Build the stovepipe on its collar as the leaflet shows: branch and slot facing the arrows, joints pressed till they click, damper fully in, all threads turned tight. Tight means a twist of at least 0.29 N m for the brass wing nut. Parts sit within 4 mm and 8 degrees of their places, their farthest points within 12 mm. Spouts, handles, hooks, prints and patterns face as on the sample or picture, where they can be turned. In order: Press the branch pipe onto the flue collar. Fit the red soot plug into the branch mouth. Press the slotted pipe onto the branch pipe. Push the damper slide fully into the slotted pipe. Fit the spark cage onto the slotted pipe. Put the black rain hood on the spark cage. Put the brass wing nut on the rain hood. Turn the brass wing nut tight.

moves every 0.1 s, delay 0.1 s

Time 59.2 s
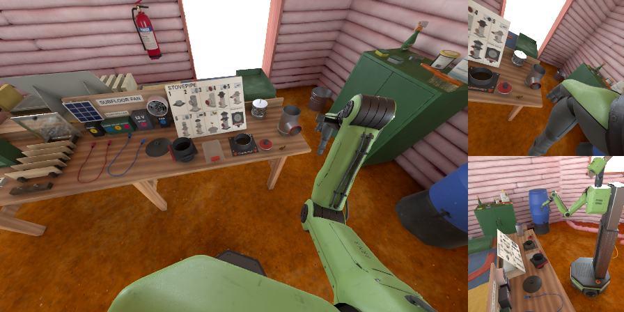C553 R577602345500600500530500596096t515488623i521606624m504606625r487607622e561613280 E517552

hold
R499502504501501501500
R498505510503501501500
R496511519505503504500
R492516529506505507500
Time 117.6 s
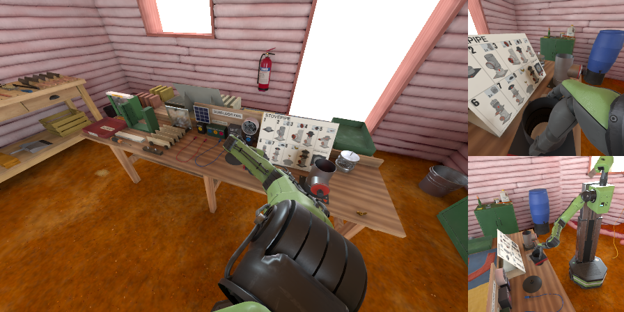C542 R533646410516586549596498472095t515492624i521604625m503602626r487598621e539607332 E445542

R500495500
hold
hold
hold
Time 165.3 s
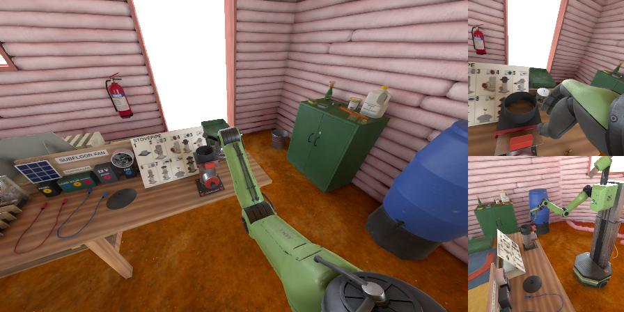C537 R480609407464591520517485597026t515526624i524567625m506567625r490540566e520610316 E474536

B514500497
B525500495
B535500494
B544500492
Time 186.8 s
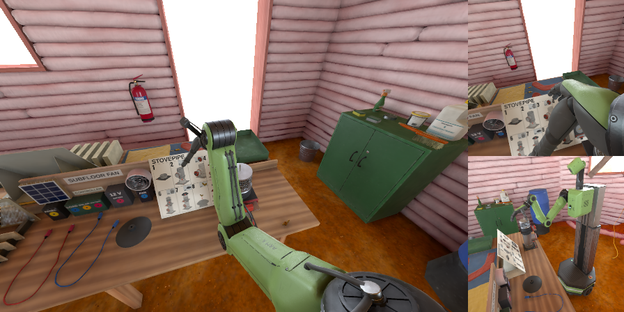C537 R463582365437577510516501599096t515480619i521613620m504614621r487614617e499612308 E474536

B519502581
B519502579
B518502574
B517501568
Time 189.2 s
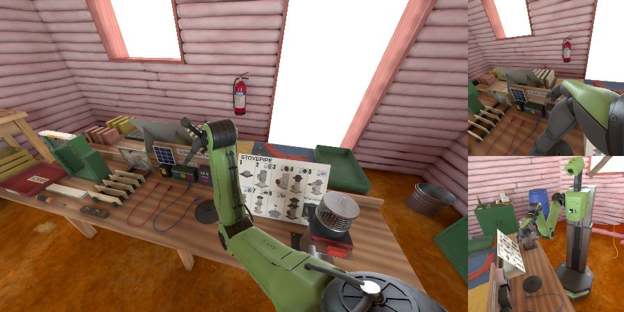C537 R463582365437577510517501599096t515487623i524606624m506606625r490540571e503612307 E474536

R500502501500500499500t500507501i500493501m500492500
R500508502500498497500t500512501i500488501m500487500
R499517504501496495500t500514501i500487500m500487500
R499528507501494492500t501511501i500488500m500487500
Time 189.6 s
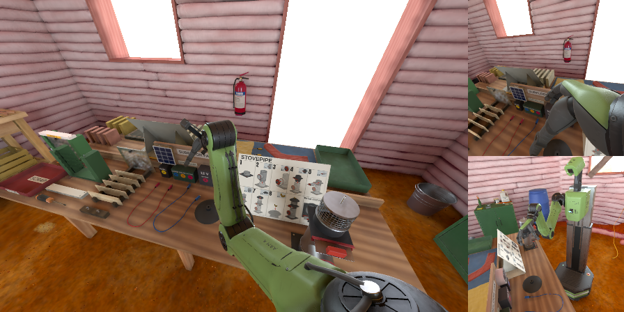C537 R463586365440580509514500599082t515497624i524594625m506594625r490540566e504614306 E474536

R499539509501492489500i500488500m500488501
R499546510502490487500i500487500m500488500
R499550510502489486500t500502498i500490500m500490500
R500552509502489486500t499508499i500495500m500495500
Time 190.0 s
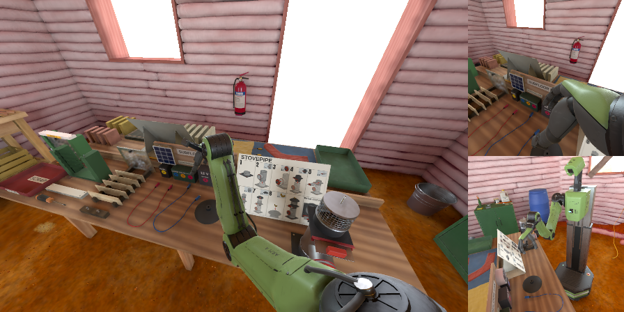C537 R463605369455589503500496600060t516504625i524579625m506580625r490540566e507620301 E474536

R500552508502488487500t499511500i500497500m500497500
R501552508502488487500t500503500i500499500
R501552508502488487500t501513499i499492499m500492498r500500499
R502552507502488488500t500504500i500499500m500499500r500500501
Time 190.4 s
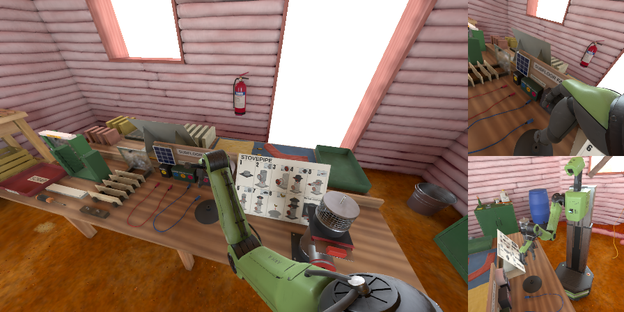C537 R464627373473596499481496598046t515514624i524575625m506575625r490540566e510625297 E474536

R502552505502487488500i500500501m500499500r500500501
R503552504503487488500t500499500i500504500m500504501
R503551503502487489500i500502500
R504547502502489490500
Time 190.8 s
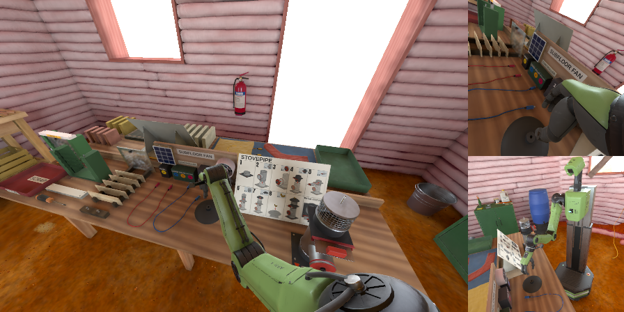C537 R466647374489599498464497593043t515517624i523575625m506575625r490540567e512628294 E474536

R503538501502490492500
R502527500502493494500
R501516500501496497500
R501507500
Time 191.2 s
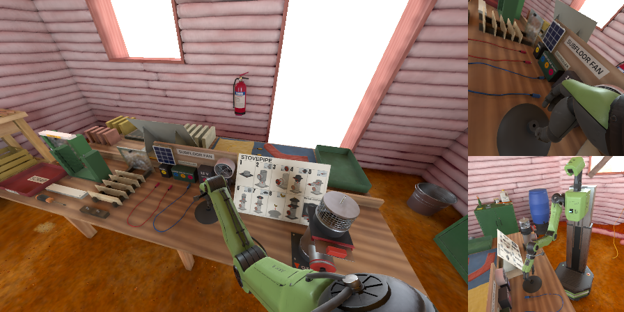C537 R467662375500600500452500588044t515517624i523576625m506577625r490540567e514630291 E474536

hold
R500500500500500500500
hold
R500501500
R500506500
R500512499
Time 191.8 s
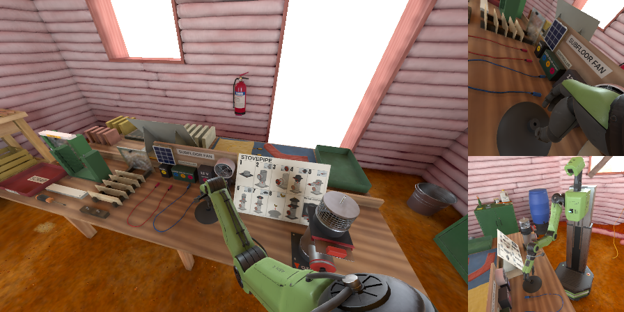C537 R468663375500600500452500588044t515517624i523576625m506577625r490540567e514630291 E474536

R500518499
R500521500
R500520500
R500516500
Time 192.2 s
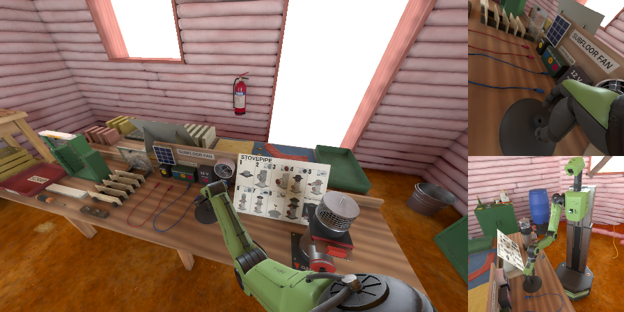C537 R468671375500600500452500588044t515517624i523576625m506577625r490540567e515631290 E474536

R500511499
R500507500
R500503500
hold
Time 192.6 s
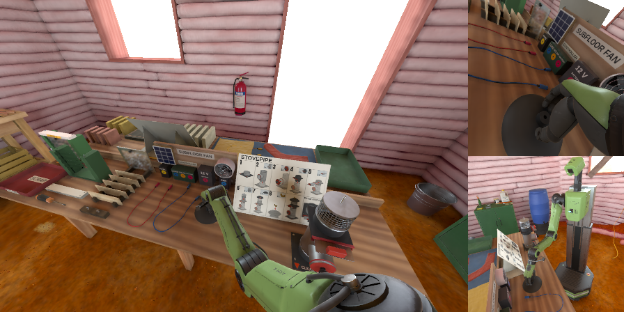C537 R467675375500600500452500588044t515517624i523576625m506577625r490540567e515631290 E474536

hold
Rt500502500i500498500m500498500
Rt500505500i500495500m500495500
hold
Rt500504500i500495500m500495500
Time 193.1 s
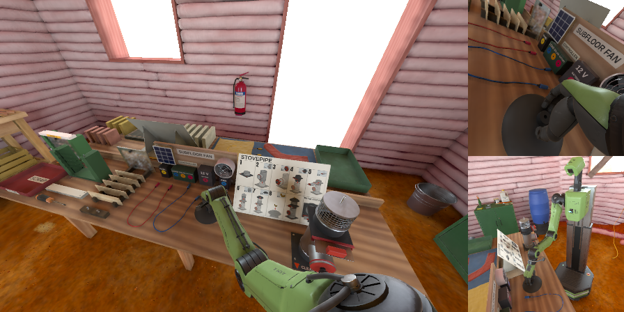C537 R468675375500600500452500588038t515520624i523573625m506573625r490540567e515631290 E474536

Rt500503500i500495500m500495500
Rt500503500i500495500m500495500
Rt500503500i500495500m500495500
Rt499504500i500495500m500495500
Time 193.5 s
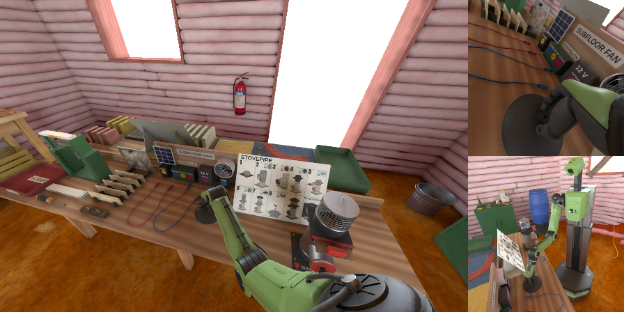C537 R468675375500600500452500588027t516525624i523566625m506567625r490540567e515631290 E474536

Ri500495500m500495500
Rt500504500i500495500m500495500
Rt500501500i500499500m500499500
Rt501508498i500497499m500497498r500500498
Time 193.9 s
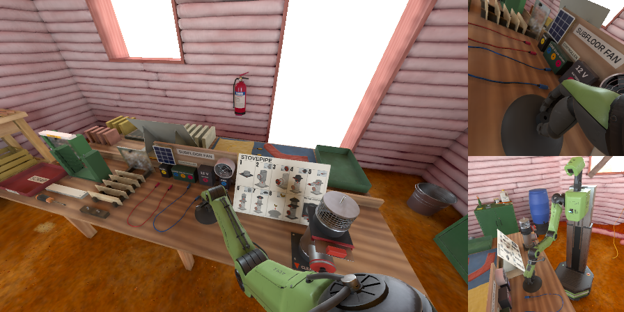C537 R468675375500600500452500588022t515526625i524562626m506563626r490540567e515631290 E474536

Rt501515496i499494498m500494497r500500497
Rt501518494i499492497m500492496r500500497
Rt501517495r500500497
Rt501517495i499491497m500491496r500500497
Rm499491497r500500497
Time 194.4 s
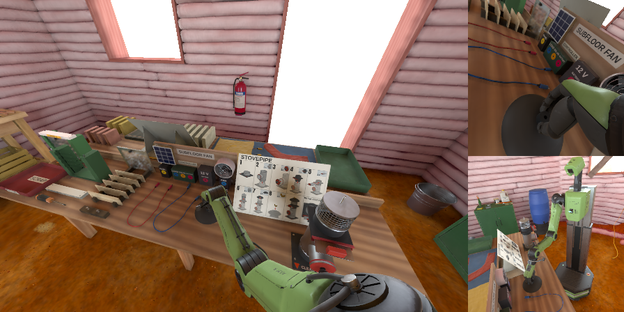C537 R468675375500600500452500588019t515528624i524562625m506563625r490540563e515631290 E474536

Ri498492498r500500497
hold
Rm500491497r500501497
R500495500
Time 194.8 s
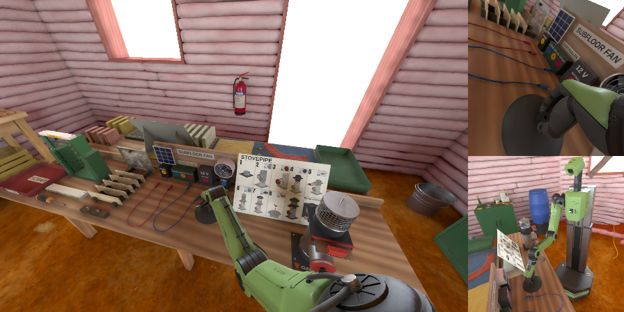C537 R468675375500600500452500588019t515528624i523561625m506563625r490540559e515631290 E474536

R500489500
R500480500r500501499
R500472500
R500473500
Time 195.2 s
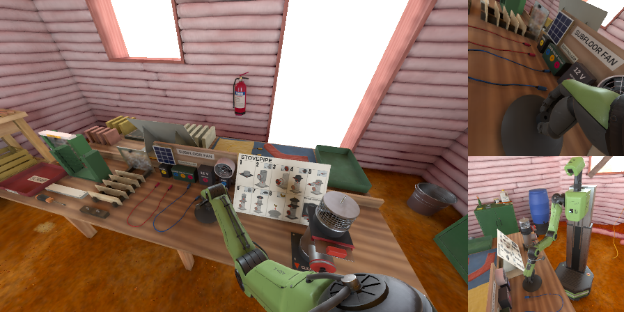C537 R468670375500600500452500588019t515528624i523562626m506563626r490542557e515631290 E474536

R500481500r500501499
R500490500
R499495500
hold
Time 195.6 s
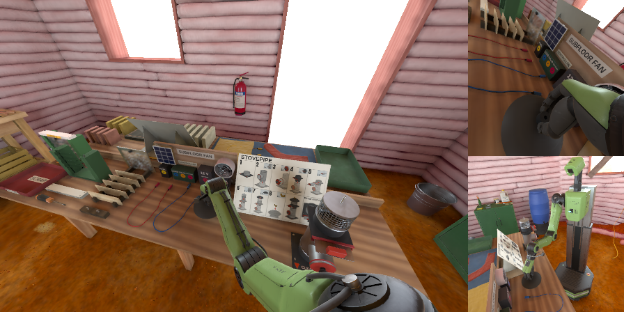C537 R468663375500600500452500588019t515528624i523562626m506563626r490543556e514630291 E474536

hold
R499493501
R498484503500499499500
R496471506
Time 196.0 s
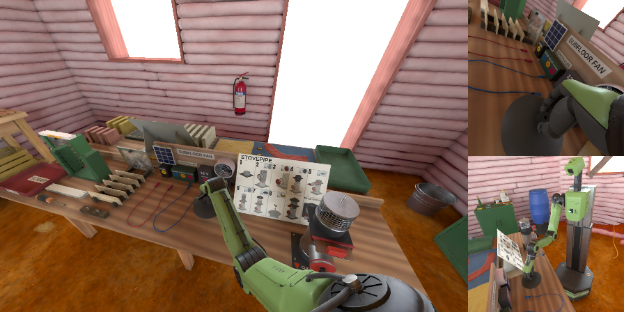C537 R467661375500600500452500588019t515528624i523562626m506563626r490543556e513629292 E474536

R495461507501498499500
R494451508501498499500
R495447508501498499500
R495445507501498499500
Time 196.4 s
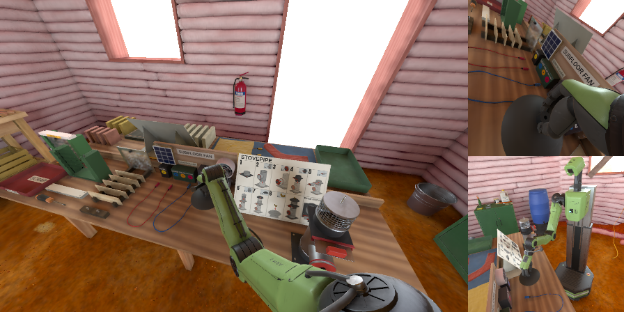C537 R465644378501600501449500586019t515528624i523562626m506563626r490543556e509622299 E474536

R496445505501498499500
R496444504501498499500
R497445503502498499500
R498445501502498500500
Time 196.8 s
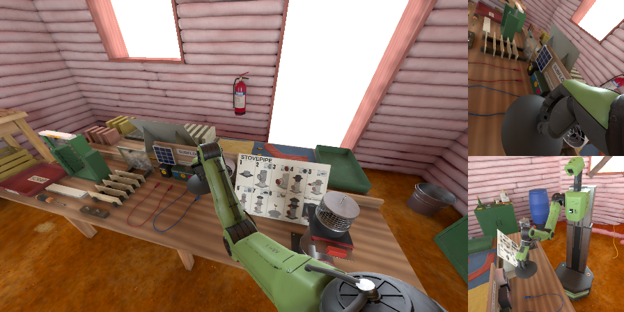C537 R464621380502600502446499584019t515528624i523562626m506563626r490543556e505612308 E474536

R499445500502498500500
R499444499502498500500
R499445498502498500500
R500449497502498500500
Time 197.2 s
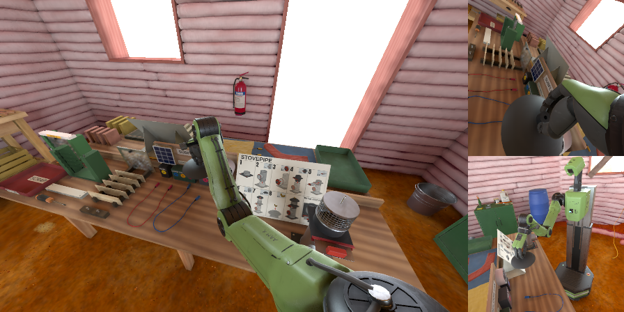C537 R463597380502600506444496583019t515528624i523562626m506563626r490543556e501600315 E474536

R501455497503498500500
R501467497
R500478497501499500500
R500489498
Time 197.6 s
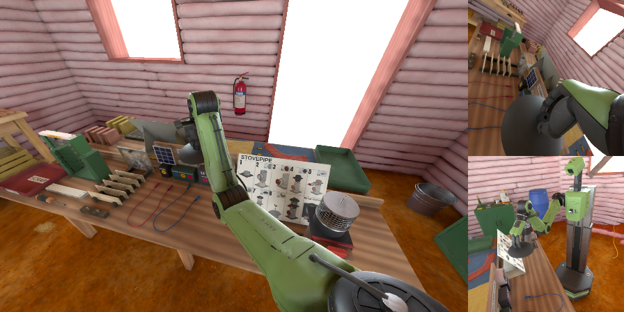C537 R463581379502600509442494582019t515528624i523562626m506563626r490543556e499591319 E474536

hold
hold
hold
hold
B499500497
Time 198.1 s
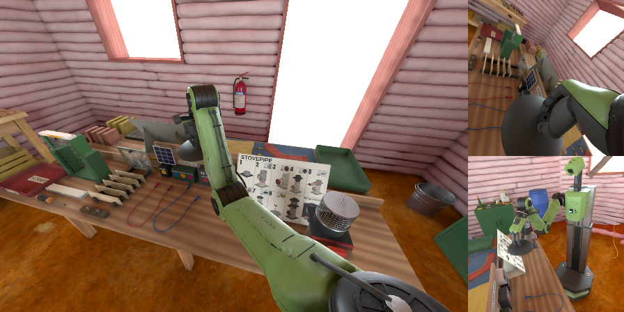C537 R463579379502600509442494581019t515528624i523562626m506563626r490543556e498590319 E474536

B493500488
B485500475
R504498498 B477501466
B471501459
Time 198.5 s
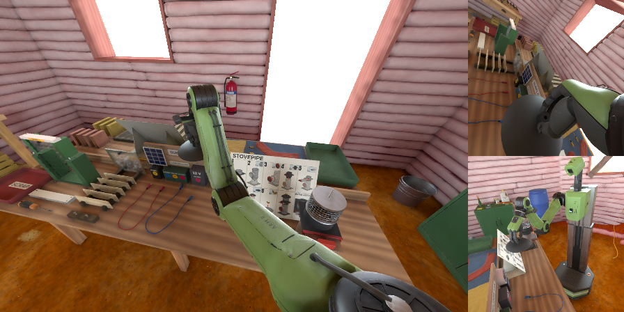C537 R464579379503600509442494581019t515528624i523562626m506563626r490543556e499590318 E474536

B465501451
B460501444
R500498499 B457501437
R502498499 B455502431
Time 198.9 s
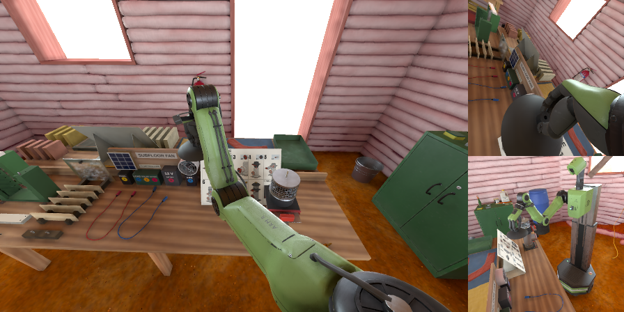C537 R464579379503600509442494581019t515528624i523562626m506563626r490543556e499591319 E474536

B455502428
B456502429
R499499499500500500500 B459501434
B464501440
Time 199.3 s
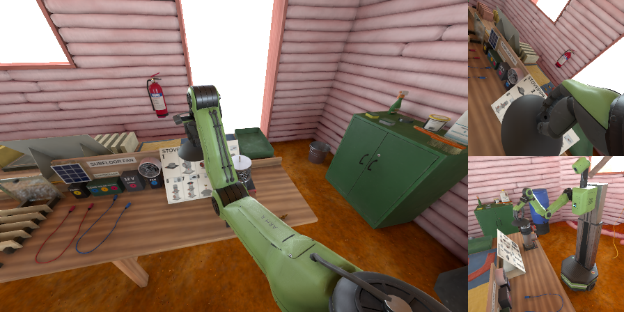C537 R464579379502600509442494581019t515528624i523561626m506563626r490543556e494591321 E474536

Rt502516496m500490496 B469501447
B475500457
R499500501 B482500471
B489499482
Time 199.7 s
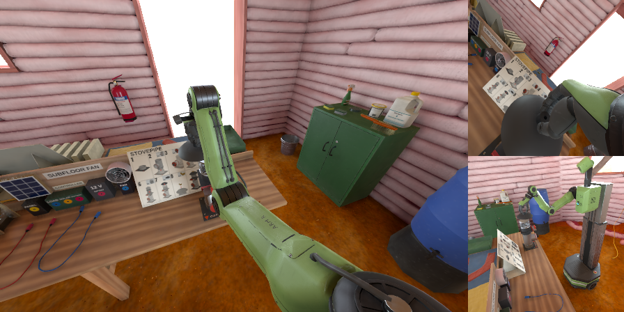C537 R464579379502600509442494581019t515527624i523561625m507563626r490543556e498591320 E474536

R497500501
R497500502
hold
hold
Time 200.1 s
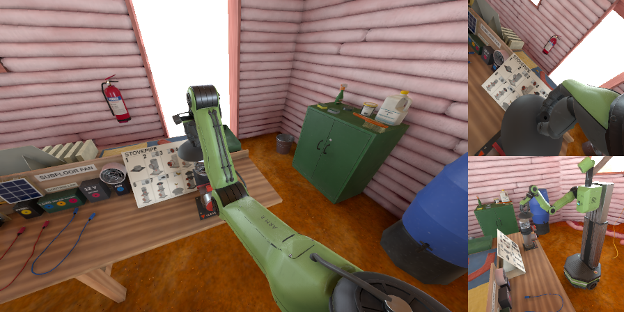C537 R463579379502600509442494581019t515527624i523561625m507563626r490543556e499590319 E474536

hold
hold
hold
hold
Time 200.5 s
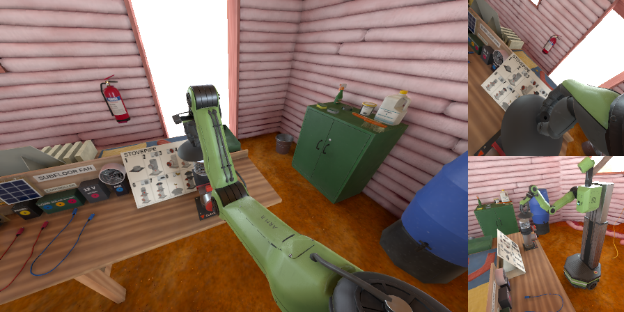C537 R463579379502600509442494581019t515527624i523561625m507563626r490543556e498590319 E474536

R503500506499503500500 B500500500
R506501511497506501500
R508505516496508502500
R509509518496509502500
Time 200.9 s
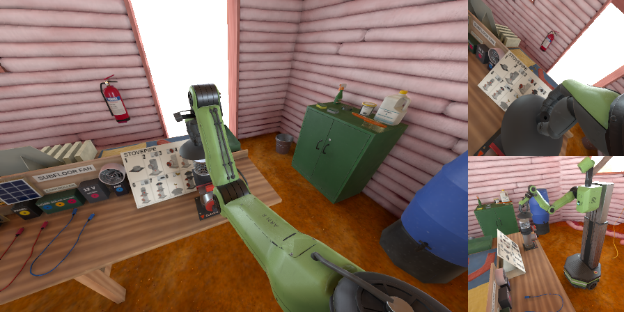C537 R465580383502600506448496586019t515527624i523561625m507563626r490543556e500589321 E474536

R508512515497508501500
R506513510498506501500
R503511504
R501507501
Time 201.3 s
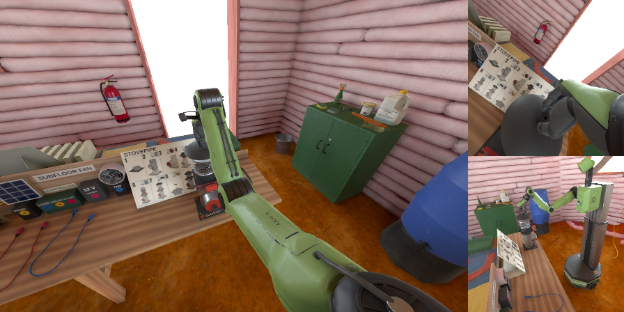C537 R468586388500600502456499590019t515527624i523561625m507563626r490543556e503590322 E474536

hold
hold
hold
R500502500
R499504499
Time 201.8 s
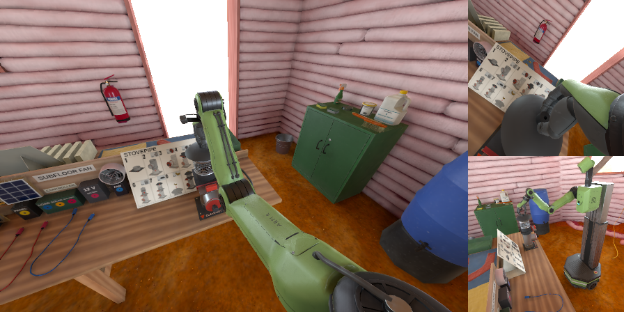C537 R468587388500600502456498590019t515527624i523561625m507563626r490543556e503591321 E474536

R499507499499500500500
R499507499
R500506500
R500504500
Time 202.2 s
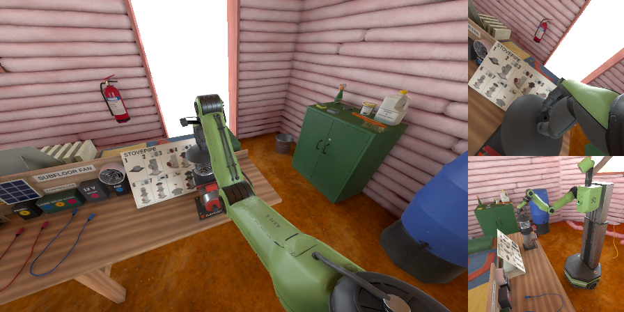C537 R468590388501600501456499590019t515527624i523561625m507563626r490543556e503593321 E474536

hold
hold
hold
R500502499
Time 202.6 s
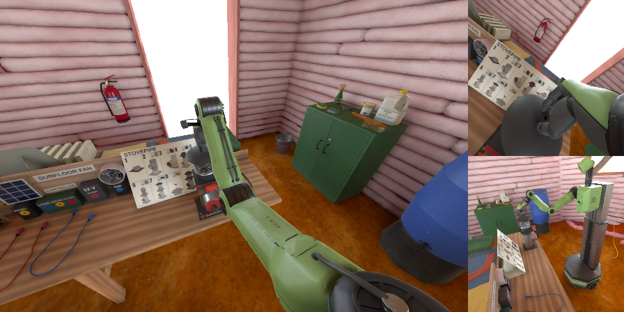C537 R468591388501600501456499590019t515527624i523561625m507563626r490543556e504593321 E474536

R500505499
R500507500
R500508500
R500509500
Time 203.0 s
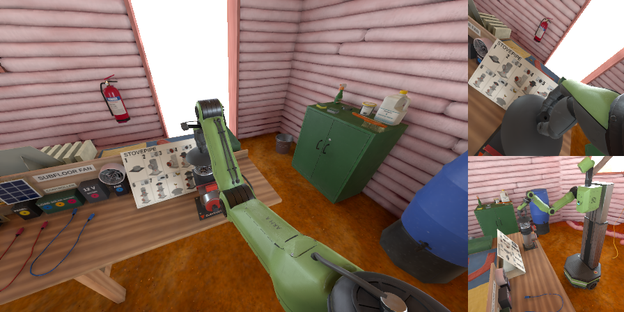C537 R468593388501600501456499590019t515527624i523561625m507563626r490543556e504595320 E474536

R500509499
R500507499
R500505500
R500503500
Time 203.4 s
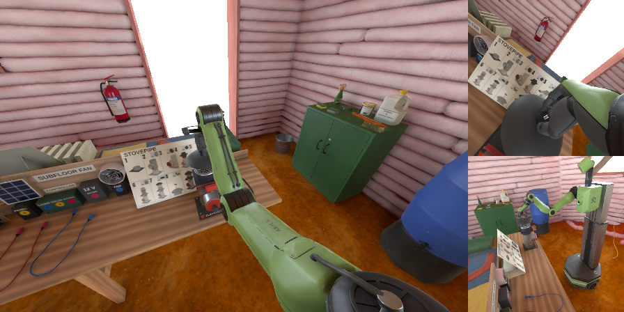C537 R468597388501600501456499590019t515527624i523561625m507563626r490543556e504597319 E474536

hold
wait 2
R500501500t501509498i500496499m499495498
R500500500t500501500i500500501m500500501
Rt500499500i500502500m500502500
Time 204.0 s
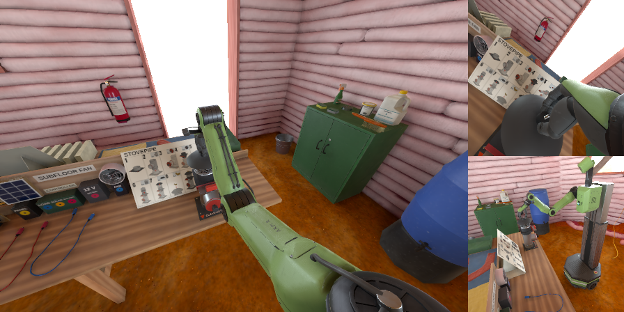C537 R468597388501600501456499590021t515527624i524562626m506563626r490543556e504597319 E474536

Rt500497500i499503500m500503500
Rt500497499i500504499m500504499
Rt500493500i500510500m500509500r500499502
Rt500495500m500508500r500499505
